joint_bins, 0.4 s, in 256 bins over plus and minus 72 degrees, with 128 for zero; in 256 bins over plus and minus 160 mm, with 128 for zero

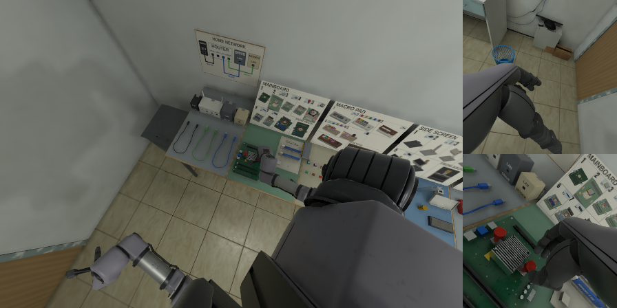R joints -30 10 93 -32 -51 84, 247 -416 94, 0 0 -100, 51 -86 0, 31, tips 14 24 124, 22 69 125, 5 70 125, -11 40 66, -27 38 59. L joints 5 2 94 -35 -81 149, 500 404 282, 75 17 -65, 52 -75 41, 96, tips 15 12 123, 26 -105 124, 5 -106 125, -16 -106 122, -40 -102 103. Torso joints 704. Base. Camera 193 -45 991, 21 -29 -93, -81 -59 0

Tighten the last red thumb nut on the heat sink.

126 130 129 131 134 119 66 129 133 127 128 125 127 128 125 127 128 128 128 128 128 128 128 128 128 128 128 128 255 128 128 128 128 128 128 128 128 128 128 128 128 128 128 128 128 128 128 128
